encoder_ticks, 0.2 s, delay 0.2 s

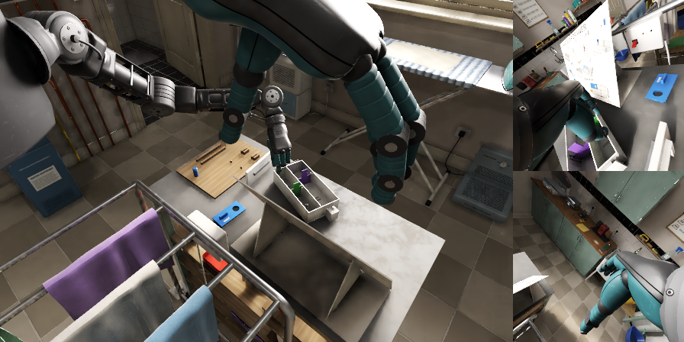R joints 111 13 -76 60 -109 91 -134, 658 -44 663, 0 0 -100, 100 0 0, 96, tips 15 -12 123, 21 106 124, 4 106 125, -13 107 122. L joints 4 38 17 69 79 -82 -84, 456 508 111, 6 -12 -99, -58 80 -13, 17, tips 15 -25 124, 15 -70 125, 7 -43 74, -10 -40 66. Torso joints 543. Base. Camera 697 -222 806, -29 67 -68, 93 37 -3
3312,2191,1186,2734,812,3086,519,96,15,-12,123,21,106,124,4,106,125,-13,107,122,2097,2486,2237,2836,2952,1116,1098,17,15,-25,124,15,-70,125,7,-43,74,-10,-40,66,543,0,0,2048

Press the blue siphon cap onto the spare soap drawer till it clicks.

3312,2191,1185,2734,811,3086,519,96,15,-12,123,21,106,124,4,106,125,-13,107,122,1930,2534,2225,3002,3013,934,873,16,15,-24,124,15,-70,125,7,-44,75,-10,-40,65,543,0,0,2048
